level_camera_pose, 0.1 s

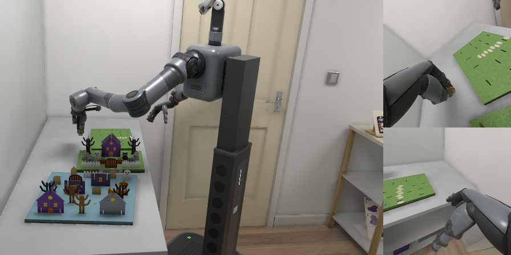R -139 687 2140, -19 85 -50, -86 10 50, 96, tips 17 -13 122, 29 106 123, 6 107 125, -18 107 121. L -491 660 1797, -4 100 6, 31 7 -95, 0, tips 17 -39 123, 24 -52 125, 6 -52 124, -14 -42 56. Base. Camera 764, 3 32 95, 100 -9 0
R465672785481585450414510550096t500500500i500500500m500500500r500500500 L377665699496600506531507405000t500500500i500500500m500500500r500500500 B500500500

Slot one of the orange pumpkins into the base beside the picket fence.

R465672785481585451414510550096 L381665702498600507515507401000t504474488i499516493m500512493
